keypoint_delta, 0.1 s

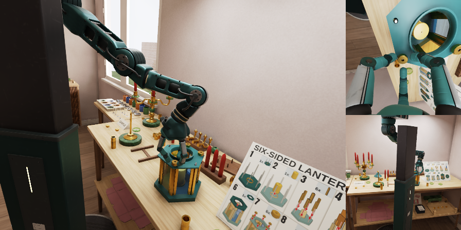R 43 360 564, 10 99 0, 99 -10 1, 34, tips 0 -26 153, 22 13 152, -22 13 152. Base. Camera 544, 3 33 95, 100 -9 0

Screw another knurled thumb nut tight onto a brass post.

R507501499489498476484503532t500501500i500500500m500500500 B500500500
